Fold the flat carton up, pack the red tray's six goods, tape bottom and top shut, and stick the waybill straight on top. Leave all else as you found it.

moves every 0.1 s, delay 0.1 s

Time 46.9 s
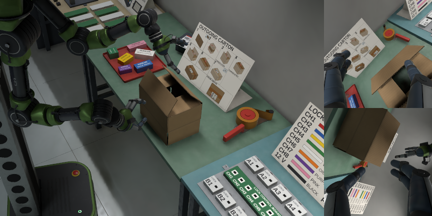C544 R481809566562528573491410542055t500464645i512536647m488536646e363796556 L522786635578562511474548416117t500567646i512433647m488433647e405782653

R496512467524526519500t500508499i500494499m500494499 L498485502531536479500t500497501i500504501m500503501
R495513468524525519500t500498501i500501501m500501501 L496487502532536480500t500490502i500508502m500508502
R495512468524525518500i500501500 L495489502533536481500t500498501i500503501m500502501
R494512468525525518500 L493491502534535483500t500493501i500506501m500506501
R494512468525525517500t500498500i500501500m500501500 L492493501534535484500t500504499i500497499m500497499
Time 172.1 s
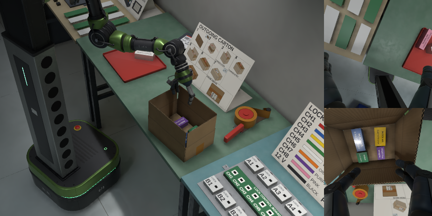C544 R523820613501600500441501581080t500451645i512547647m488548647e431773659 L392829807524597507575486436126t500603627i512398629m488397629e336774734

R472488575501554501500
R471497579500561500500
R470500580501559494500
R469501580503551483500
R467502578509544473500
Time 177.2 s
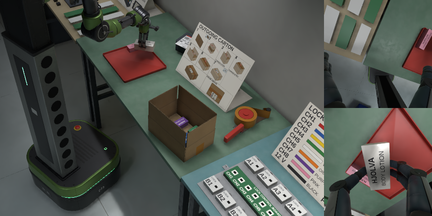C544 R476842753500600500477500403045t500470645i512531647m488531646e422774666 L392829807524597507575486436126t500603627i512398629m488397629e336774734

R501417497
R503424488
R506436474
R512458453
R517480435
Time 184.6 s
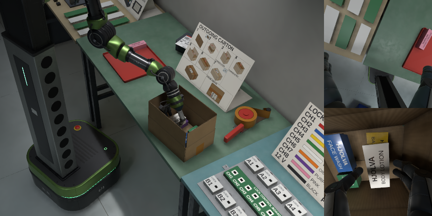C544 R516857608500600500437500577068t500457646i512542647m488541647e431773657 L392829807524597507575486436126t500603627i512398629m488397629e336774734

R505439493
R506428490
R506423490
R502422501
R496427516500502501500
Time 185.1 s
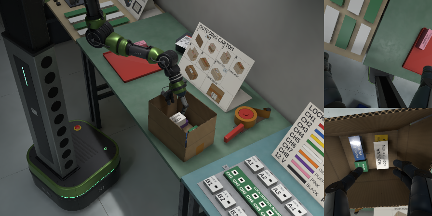C544 R519826605501600500437500578068t500457646i512542647m488541647e430774657 L392829807524597507575486436126t500603627i512398629m488397629e336774734

R487447540500511501500
R479469560499522501500
R474487573498533502500
R472495578498539502500
R473499579498543502500
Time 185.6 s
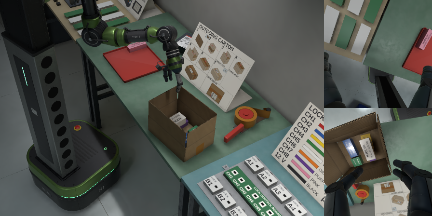C544 R512815628499600499463501593068t500457646i512542647m488541647e423774662 L392829807524597507575486436126t500603627i512398629m488397629e336774734

R473501579498543501500
R472502579500537495500
R471502579502530487500
R469502578508524479500
R468502578515522474500
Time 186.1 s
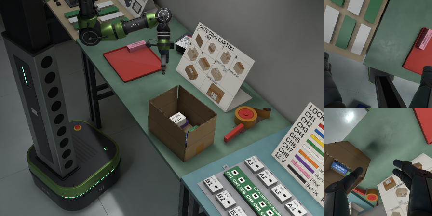C544 R502815661510600499512500599068t500457646i512542647m488541647e415774662 L392829807524597507575486436126t500603627i512398629m488397629e336774734

R468502576525527475500
R469502574533534479500
R473502568539541489500
R476502563541546498500
R479502559540548509500
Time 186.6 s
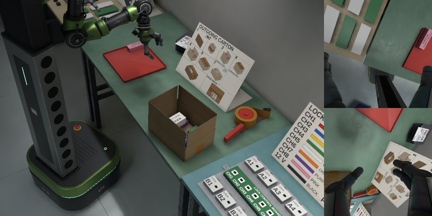C544 R491816692542587525550455574068t500457646i512542647m488542647e400772653 L392829807524597507575486436126t500603627i512398629m488397629e336774734

R479502557538549517500
R480502558533549525500
R479501560528548532500
R478501566519545538500
R476501572511540542500
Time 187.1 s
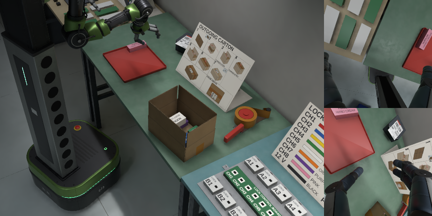C544 R483816717536586535592461501068t500457646i512542647m488542647e405773655 L392829807524597507575486436126t500603627i512398629m488397629e336774734

R475501578500531541500
R475501581492524538500
R474504581490522530500
R473509580491525521500
R472520576496532512500
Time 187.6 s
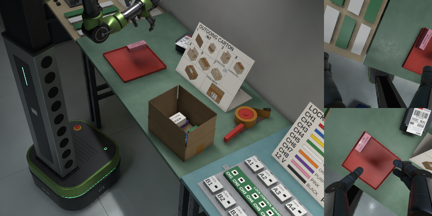C544 R474818749504598522593505464068t500457646i512542647m488542647e427774670 L392829807524597507575486436126t500603627i512398629m488397629e336774734

R472532570500538506500
R475549558503542502500
R480562546504542500500
R487573531504534499500
R492576519503523499500
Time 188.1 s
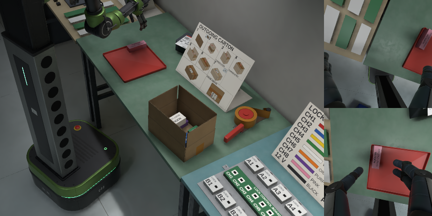C544 R465837772510598519561509422068t500457646i512542647m488542647e427773675 L392829807524597507575486436126t500603627i512398629m488397629e336774733

R497557508502513499500
R498533502
hold
hold
hold
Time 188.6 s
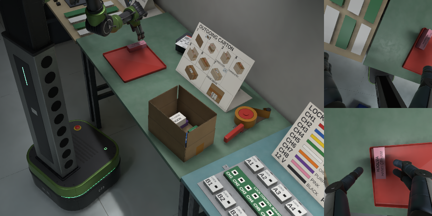C544 R464852775512597519552510415068t500457646i512542647m488542647e427773677 L392829807524597507575486436126t500603627i512398629m488397629e336774734

hold
R500500499
hold
R501500500
R501500499
hold
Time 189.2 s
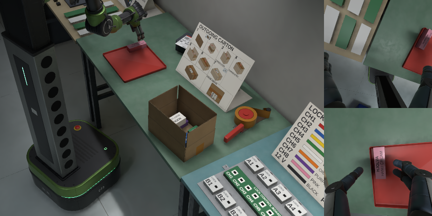C544 R465852775513597519552510415068t500457646i512542647m488542647e427773677 L392829807524597507575486436126t500603627i512398629m488397629e336774734

hold
hold
R498516500t500504500i500496500m500496500
R497531500i500495500m500495500
R497541500500499500500t500505500i500495500m500495500
R498541499t500505500i500495500m500495500
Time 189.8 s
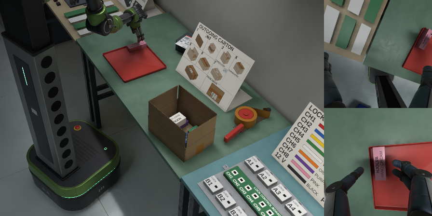C544 R464858775512597519552510415061t500460646i512539647m488538647e429772680 L392829807524597507575486436126t500603627i512398629m488397629e336774734

R499535498t500505500i500495500m500495500
R499527498t500505500i500495500m500495500
R499516498t500505500i500495500m500495500
R499508498t500506500i500495500m500495500
Rt500506500i500495500m500495500
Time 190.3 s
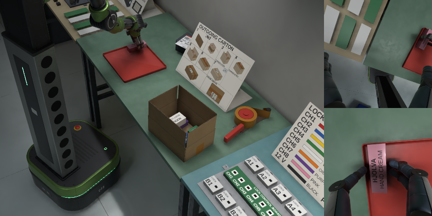C544 R464870775512597519553510416048t500467646i512532647m488532647e432771685 L392829807524597507575486436126t500603627i512398629m488397629e336774733

Rt500506500i500495500m500495500
Rt500506500i500495500m500495500
R500499500t500506500i500495500m500495500
Rt500501500i500495500m500499500
R500497500t500507497i500495498m500495498
